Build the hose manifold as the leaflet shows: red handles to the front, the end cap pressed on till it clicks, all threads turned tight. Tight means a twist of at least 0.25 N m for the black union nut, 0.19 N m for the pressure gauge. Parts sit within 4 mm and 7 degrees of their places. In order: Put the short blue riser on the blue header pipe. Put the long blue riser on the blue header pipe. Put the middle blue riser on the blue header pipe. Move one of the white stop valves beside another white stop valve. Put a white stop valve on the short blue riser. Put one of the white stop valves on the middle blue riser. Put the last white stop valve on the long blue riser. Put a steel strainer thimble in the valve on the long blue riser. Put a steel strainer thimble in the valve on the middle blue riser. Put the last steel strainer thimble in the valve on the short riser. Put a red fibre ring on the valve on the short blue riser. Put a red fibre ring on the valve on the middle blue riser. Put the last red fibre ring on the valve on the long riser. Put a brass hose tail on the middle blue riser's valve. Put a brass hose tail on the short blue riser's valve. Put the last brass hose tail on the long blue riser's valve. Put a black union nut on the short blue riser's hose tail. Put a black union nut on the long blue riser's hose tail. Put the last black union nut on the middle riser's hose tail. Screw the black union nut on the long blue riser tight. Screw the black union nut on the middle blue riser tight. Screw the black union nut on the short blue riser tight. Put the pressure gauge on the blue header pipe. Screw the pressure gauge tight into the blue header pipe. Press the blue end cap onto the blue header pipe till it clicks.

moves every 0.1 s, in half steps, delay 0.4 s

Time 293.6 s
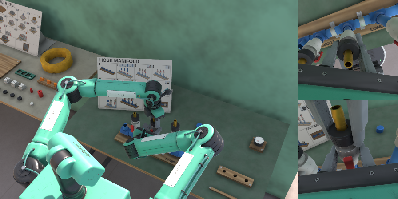C546 R493821516545534582587501451041e541754441 L491812515501600500553499415041e398758519

L499498499500492500500
L499498499500454500500e503490497
L499498499500414500500
L500498497501398499500
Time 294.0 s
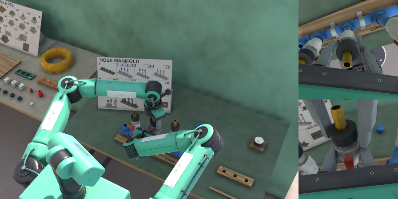C546 R493821516545533583588500452041e541754442 L492811514500600500553500415056e399758519

L500498497501394499500
L499498499500392500500e504480493
L499498499500392500500
L499496499503392500500
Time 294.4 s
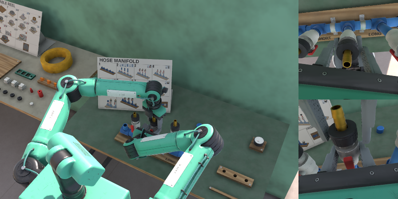C546 R493821516545533583588500452041e541754442 L492811514500600500584500445056e399755519

L499498499501392501500
L499498499500392500500
L500498497501392499500e504482493
L499498499503392500500
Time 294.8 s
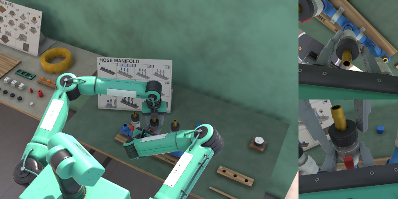C546 R493821516545533583588500452041e541754442 L492811514500600500597500522056e399751517

L500498497503392500500
L500498497501392499500e507478490
L499498499500392500500
L499498499500394500500
